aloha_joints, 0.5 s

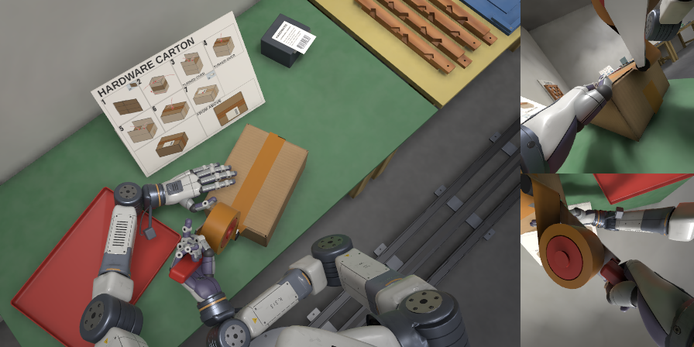R joints 35 -1 -86 118 -61 -100 -66, 421 56 1115, 76 -46 45, 64 63 -44, 0, tips 25 73 94, 21 82 128, 5 37 68, -10 32 65, -14 28 91. L joints 53 15 -64 41 135 -72 -98, 573 -7 846, -16 -60 -79, 4 79 -61, 35, tips 59 -92 63, 25 -139 103, 4 -147 108, -16 -141 101, -41 -114 95. Torso joints 737. Base. Camera 140 46 2030, 34 -16 -93, -43 -90 0
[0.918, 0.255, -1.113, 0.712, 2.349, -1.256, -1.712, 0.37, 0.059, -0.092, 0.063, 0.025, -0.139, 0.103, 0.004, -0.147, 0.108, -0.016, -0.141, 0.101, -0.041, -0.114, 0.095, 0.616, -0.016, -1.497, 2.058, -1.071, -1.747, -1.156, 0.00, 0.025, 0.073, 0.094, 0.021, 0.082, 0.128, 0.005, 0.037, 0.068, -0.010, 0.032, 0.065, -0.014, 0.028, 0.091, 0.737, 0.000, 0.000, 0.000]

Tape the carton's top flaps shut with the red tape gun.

[0.926, 0.238, -1.136, 0.676, 2.325, -1.246, -1.696, 0.21, 0.057, -0.092, 0.064, 0.026, -0.137, 0.104, -0.001, -0.136, 0.116, -0.017, -0.134, 0.108, -0.041, -0.114, 0.095, 0.632, 0.065, -1.623, 1.944, -1.189, -1.679, -1.117, 0.00, 0.026, 0.087, 0.079, 0.021, 0.069, 0.127, 0.007, 0.039, 0.062, -0.010, 0.032, 0.063, -0.012, 0.027, 0.089, 0.736, 0.000, 0.000, 0.000]
